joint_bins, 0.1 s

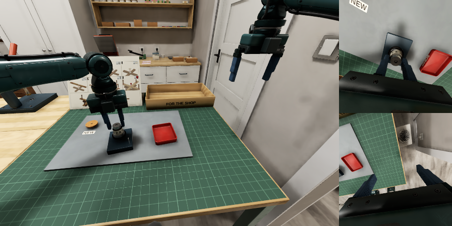R joints 138 39 -124 69 -57 103 -157, 501 -316 260, 1 0 -100, 0 -100 0, 110. L joints 113 33 -105 89 109 -88 67, 495 151 101, 0 0 -100, 24 -97 0, 35. Torso joints 294. Base. Camera 118 -9 383, 84 -8 -54, -10 -99 0

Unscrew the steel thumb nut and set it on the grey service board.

128 128 128 128 128 128 128 255 124 129 134 127 125 124 86 82 128 128 128 128
